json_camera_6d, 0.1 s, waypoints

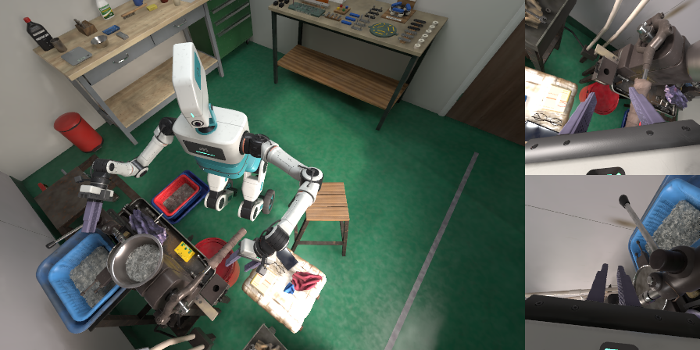R -687 214 925, -8 97 -22, 6 22 97, 20. L -95 344 893, -54 56 62, -84 -40 -37, 70. Base. Camera 1175, -7 -52 -85
{"right": {"position": [-0.687, 0.214, 0.925], "rotation": [-0.995, -0.063, 0.071, 0.055, 0.224, 0.973], "gripper": 0.020}, "left": {"position": [-0.095, 0.344, 0.893], "rotation": [-0.037, 0.725, -0.688, -0.838, -0.398, -0.374], "gripper": 0.070}, "base": [0.000, 0.000, 0.000]}

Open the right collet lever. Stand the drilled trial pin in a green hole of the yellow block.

{"right": {"position": [-0.616, 0.228, 0.932], "rotation": [-0.974, -0.121, 0.193, 0.166, 0.200, 0.966], "gripper": 0.020}, "left": {"position": [-0.096, 0.291, 0.889], "rotation": [-0.173, 0.674, -0.718, -0.812, -0.511, -0.284], "gripper": 0.055}, "base": [0.000, 0.000, 0.000]}
